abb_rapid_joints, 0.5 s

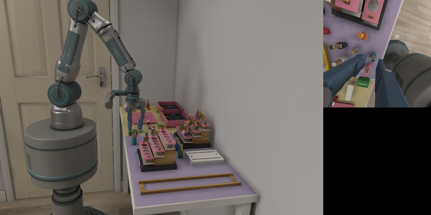R joints 42 11 136 -2 35 -109, 282 -237 873, -4 1 -100, -93 37 4, 30. Torso joints 100. Base. Camera -228 -1253 1305, 54 80 -28, 83 -55 3
MoveAbsJ [42.3,11.3,136.1,-2.2,34.6,-108.6], vmax, fine, tool0;
g_MoveTo 30.1;
Set_torso [100.5];
Set_base [0.0,0.0,0.0];

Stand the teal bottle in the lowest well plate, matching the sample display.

MoveAbsJ [42.6,13.3,136.5,-1.7,32.1,-109.3], vmax, fine, tool0;
Set_base [0.0,0.3,0.0];
